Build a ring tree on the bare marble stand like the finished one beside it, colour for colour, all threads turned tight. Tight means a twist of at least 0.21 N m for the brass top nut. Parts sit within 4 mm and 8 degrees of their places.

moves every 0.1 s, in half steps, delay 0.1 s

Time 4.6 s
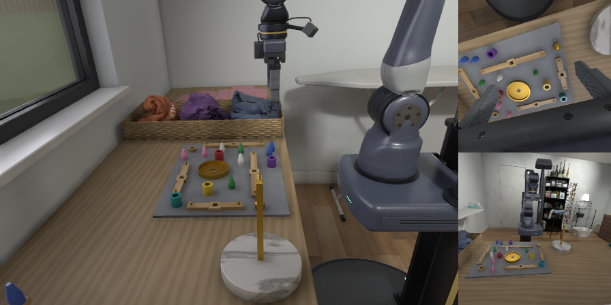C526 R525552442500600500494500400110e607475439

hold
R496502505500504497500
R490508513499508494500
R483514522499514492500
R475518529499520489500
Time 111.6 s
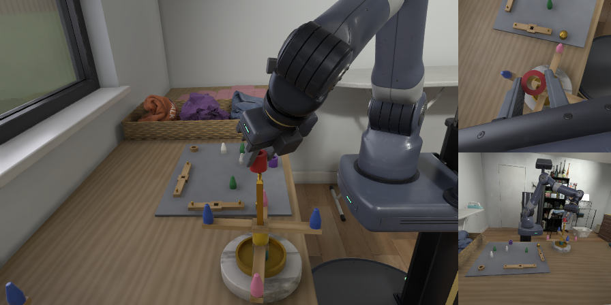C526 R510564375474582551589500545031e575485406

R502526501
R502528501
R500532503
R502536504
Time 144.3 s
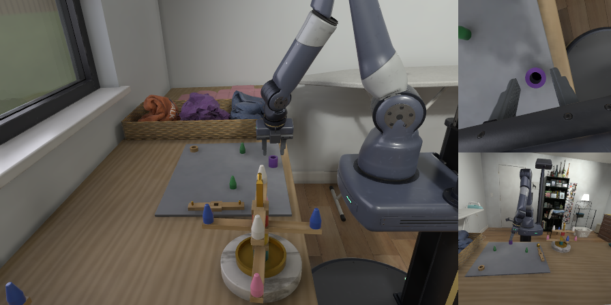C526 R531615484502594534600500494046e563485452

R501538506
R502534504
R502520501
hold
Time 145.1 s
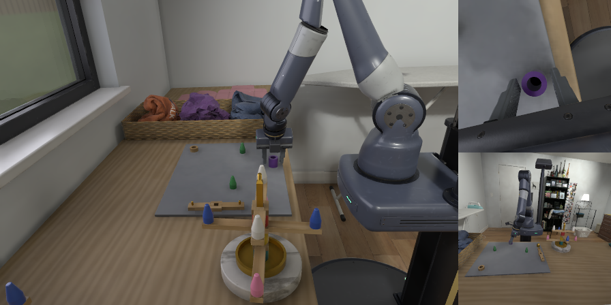C526 R530623485502594534600500495032e556489455

hold
hold
hold
R500484500
R497466500
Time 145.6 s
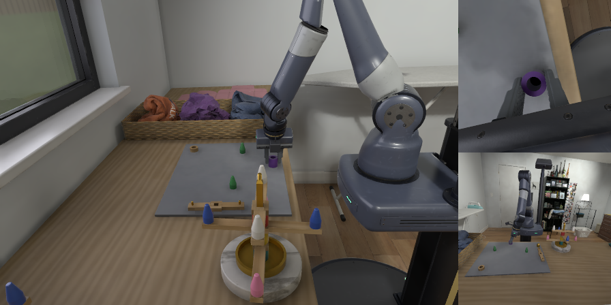C526 R530622485502594534600500495031e558488455

R481452495
R462448487
R439450480
R421452474
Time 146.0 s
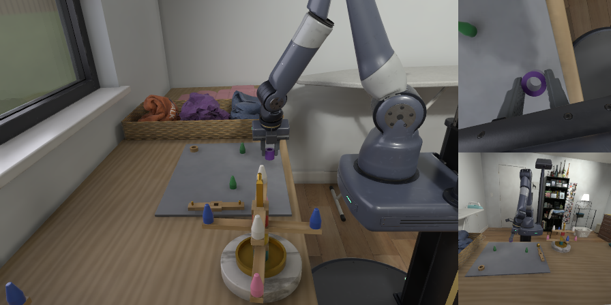C526 R525612483502594534600500495031e563484450

R417454463
R420454452
R436454436
R452454422
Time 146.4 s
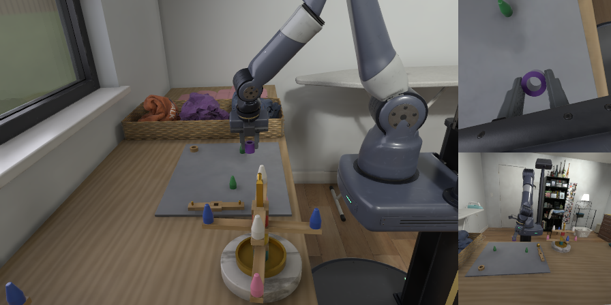C526 R506601471502594534600500495031e562484444

R474456411
R487456403
R496458402
R500460403
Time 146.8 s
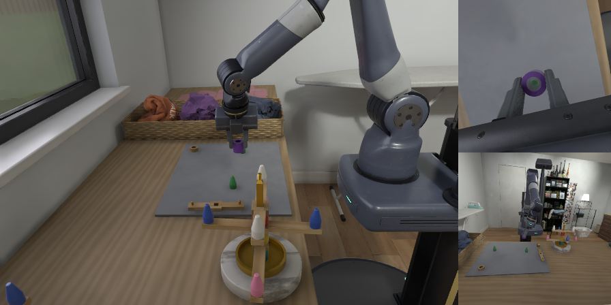C526 R502592453502594534600500495031e565482436

R503460403
R504458401
R504458401
R504460404
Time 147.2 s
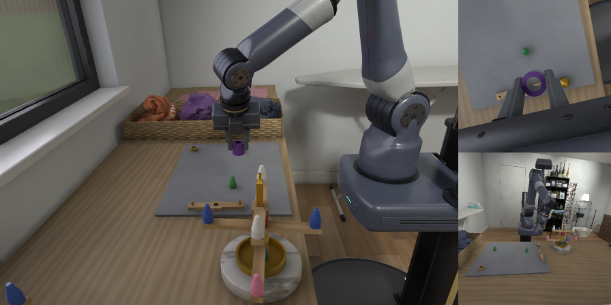C526 R502582429502594534600500495031e569481429

R506460403
R506460403
R502462404
R500462403500502500500
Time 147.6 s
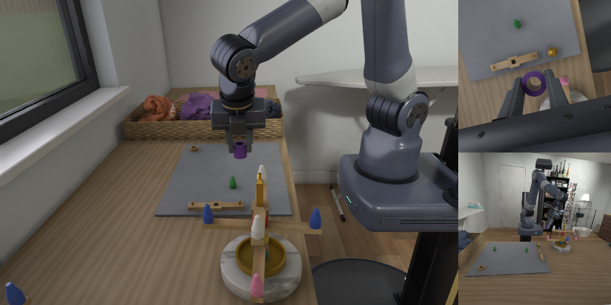C526 R503575410502594534600500495031e570482422

R497460401
R497462403
R501462402
R509464405
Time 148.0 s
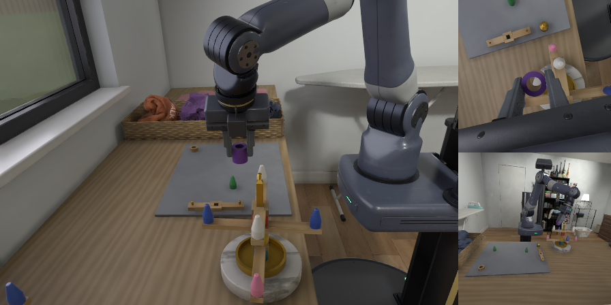C526 R503566388502594534600500494031e567486413

R517470417
R524480435
R522496456
R517508472
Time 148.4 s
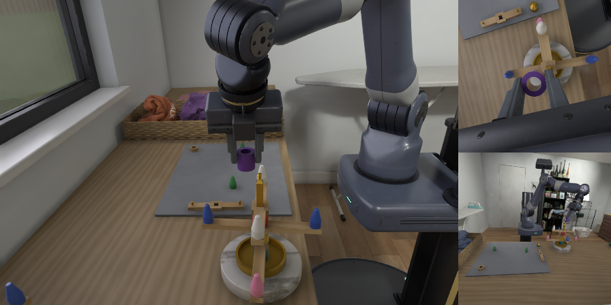C526 R507561370502594534600500494031e566489406

R509508489
hold
hold
hold
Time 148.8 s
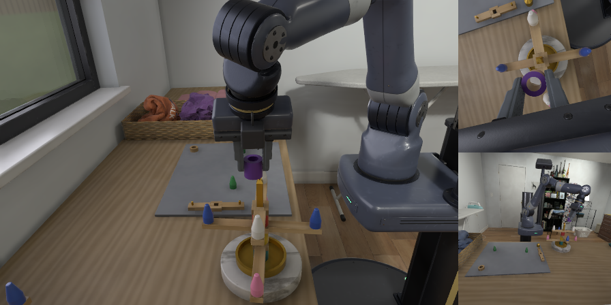C526 R508562368502594534600500494031e566489405

R502498501
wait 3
R511502519
R518506535
R518510535
R513516526
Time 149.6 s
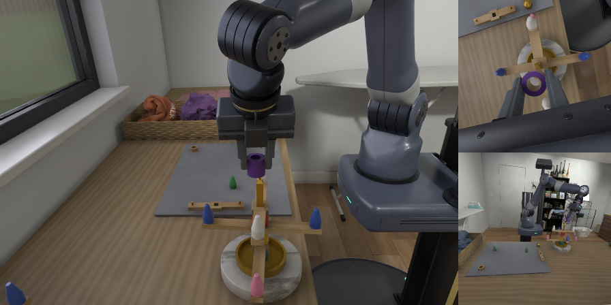C526 R510563372502594534600500494031e569487408

R507524513
R502528507
R500530503
R500532503
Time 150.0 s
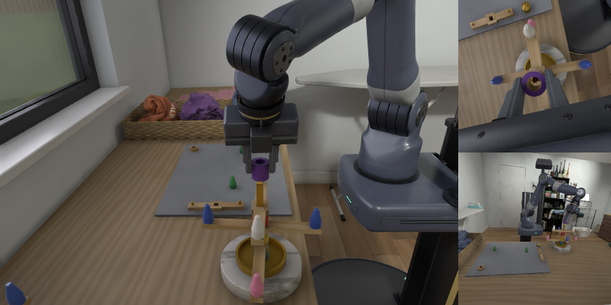C526 R511569374502594534600500494031e569487408

R502544501
R502552501
R502548501
R502538501
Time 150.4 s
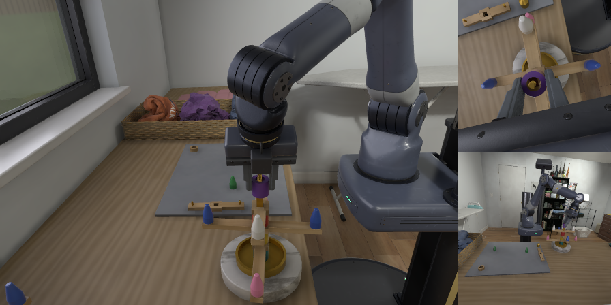C526 R511580374502594534600500494031e566489406

R502520501
hold
hold
R502500504500500500515
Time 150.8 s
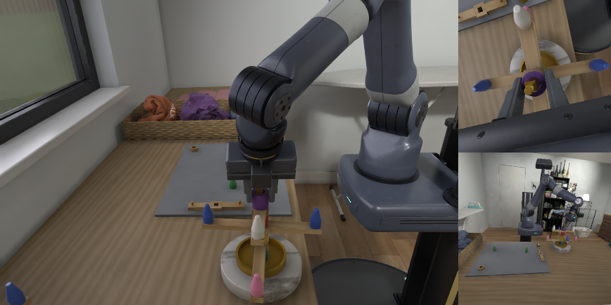C526 R511583374502594534600500494031e565490405

hold
R502498501
hold
hold
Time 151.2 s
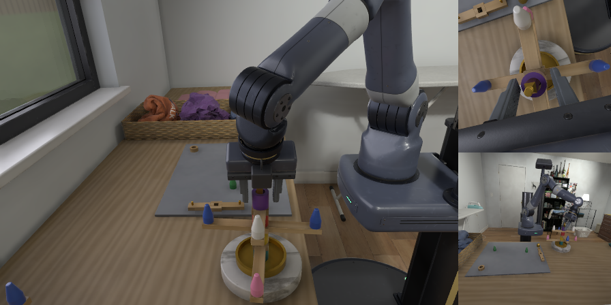C526 R511583374502594534600500494046e565490405

hold
R500482497
R501464493
R500452500
R499448514
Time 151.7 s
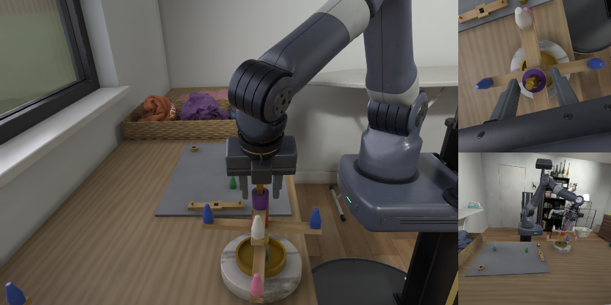C526 R511578373502594534600500494046e567488406

R498454544
R497462572499500502490
R496476592
R496486602
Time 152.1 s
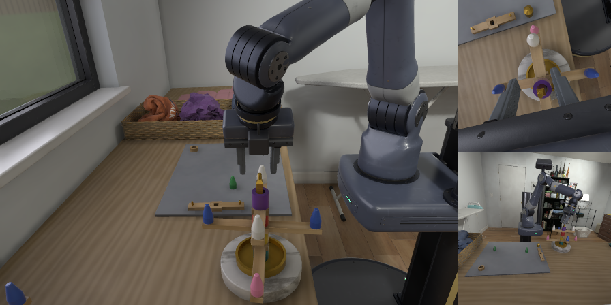C526 R510569384501594534600501494039e572483415

R495494606
R492500606
R492508606
R492512603
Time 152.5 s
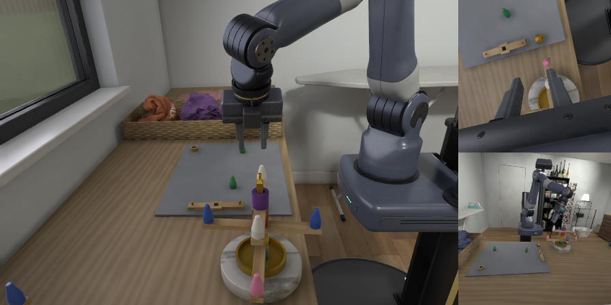C526 R509569410501594533600501494036e576479425

R491514605
R488516605
R487518604
R486518601
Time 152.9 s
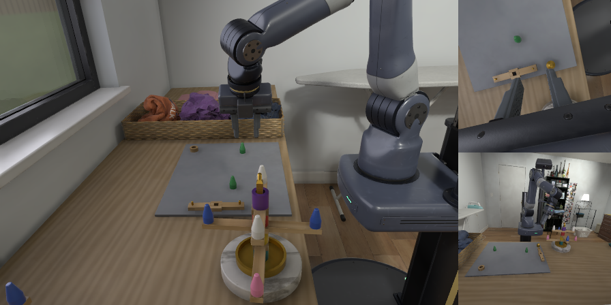C526 R506573430502594533600500494036e577478432

R488522603
R489526604
R492526601
R496528602
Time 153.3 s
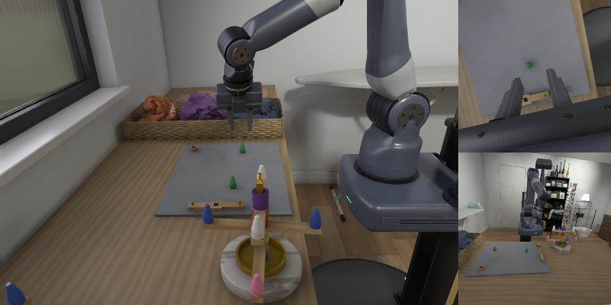C526 R504578452501594533600500494036e574479438

R503532602
R507534600
R510536597
R511540596
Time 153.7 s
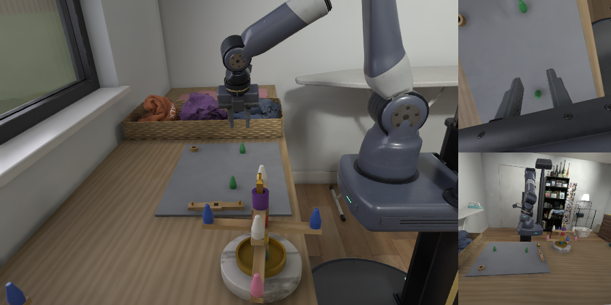C526 R505586476501594534600500494036e570481445

R511544596
R508548593
R503554589
R501558585
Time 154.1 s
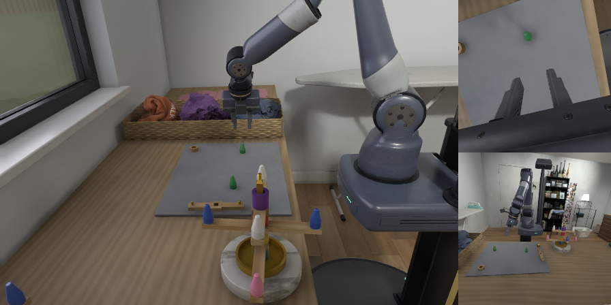C526 R506597497501594534600500494036e563485454

R500562577
R497558562
R498552542
R500540523
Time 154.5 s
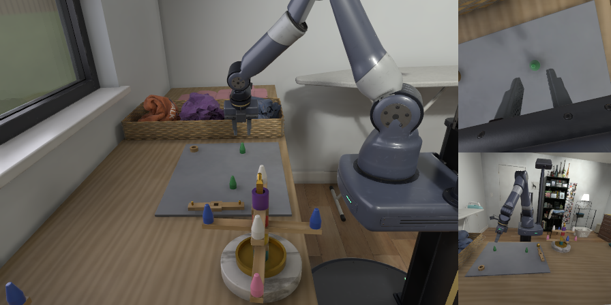C526 R506608510502594534600500494036e555492464

R501522508500500500500
R502506501
hold
hold
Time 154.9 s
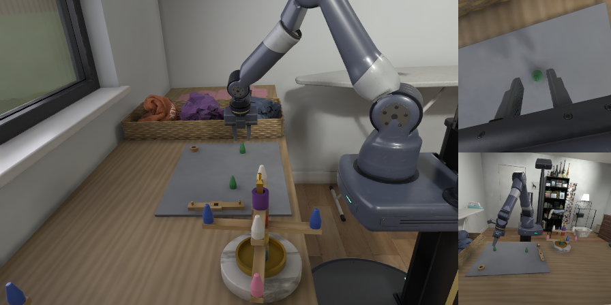C526 R506613512502594534600500494036e553494466

hold
hold
hold
R500500497
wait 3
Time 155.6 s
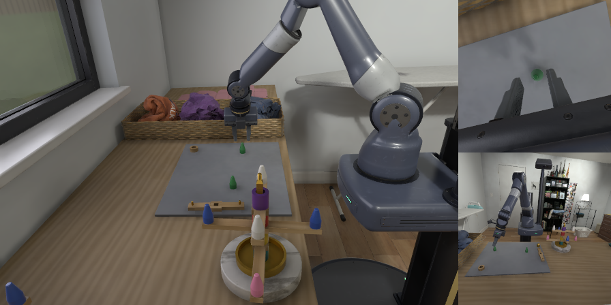C526 R506613512502594534600500494036e553494466

R502514501
R502530504
R503540505
R502540504
R502538504
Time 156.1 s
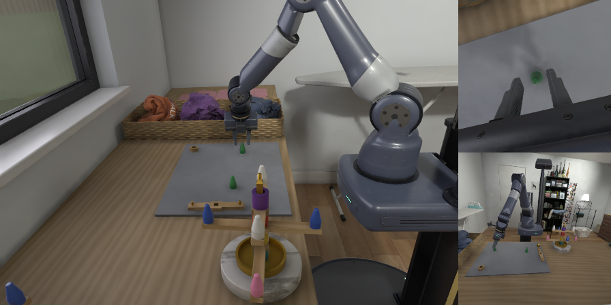C526 R506621513502594534600500494036e549498468

R500532503
R502518501
hold
hold
